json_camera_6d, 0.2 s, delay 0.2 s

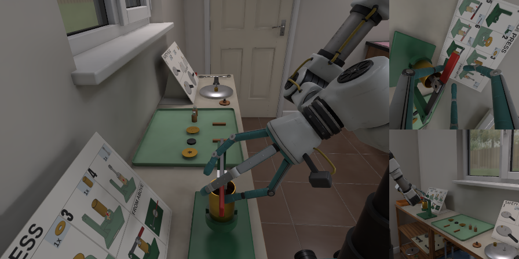R 36 108 450, -73 56 38, -67 -71 -23, 56, tips 0 -35 199, 29 17 199, -29 17 199. Base. Camera 525, -4 -87 -50
{"arm": {"position": [0.036, 0.108, 0.450], "rotation": [-0.140, 0.425, -0.894, -0.667, -0.708, -0.232], "gripper": 0.056, "thumb": [0.000, -0.035, 0.199], "index": [0.029, 0.017, 0.199], "middle": [-0.029, 0.017, 0.199]}, "base": [0.000, 0.000, 0.000]}

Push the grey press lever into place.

{"arm": {"position": [0.035, 0.114, 0.439], "rotation": [-0.140, 0.424, -0.895, -0.666, -0.709, -0.232], "gripper": 0.055, "thumb": [0.000, -0.033, 0.199], "index": [0.030, 0.017, 0.199], "middle": [-0.029, 0.017, 0.199]}, "base": [0.000, 0.000, 0.000]}
